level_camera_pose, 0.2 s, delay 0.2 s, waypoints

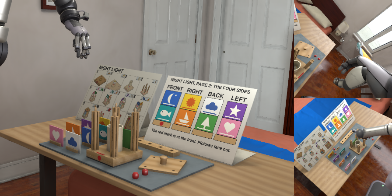R -211 140 1381, 0 100 0, 60 0 -80, 21, tips 13 22 104, 20 56 105, 5 56 105, -8 34 55. Base. Camera 526, 1 20 98, 100 -4 0
R447535595500600500560500420021t500500500i500500500m500500500r500500500 B500500500

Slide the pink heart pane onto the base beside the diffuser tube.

R450545605505599489582489443022t499499500 B499500500
